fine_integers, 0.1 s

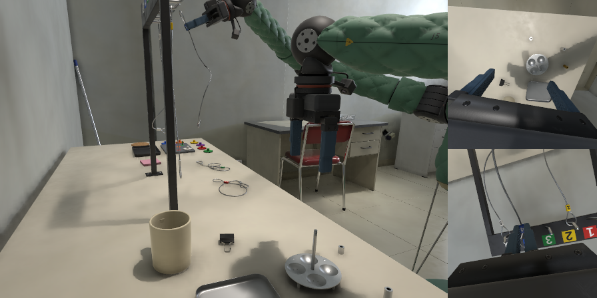R 1034 -286 530, 90 16 -41, -17 99 1, 9. L 849 202 211, 0 0 -100, 0 100 0, 110. Camera 1112 688 351, -19 -96 -23, -98 19 0
103423,-28620,52950,-1610,19841,1156,902,84917,20187,21103,-8,-31395,-42,11000

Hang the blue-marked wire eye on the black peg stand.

103560,-28636,53452,-1632,19682,1107,0,84908,20191,21095,-7,-31395,-16,11000
